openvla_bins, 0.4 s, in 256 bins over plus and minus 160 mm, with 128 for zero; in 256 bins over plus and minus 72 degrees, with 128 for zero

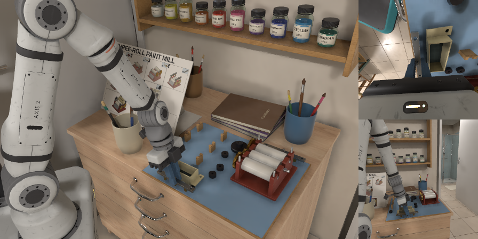R -12 180 939, 27 87 41, 63 -48 61, 13. Camera 722, -7 -82 -57

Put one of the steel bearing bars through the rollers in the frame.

131 89 103 128 124 126 1
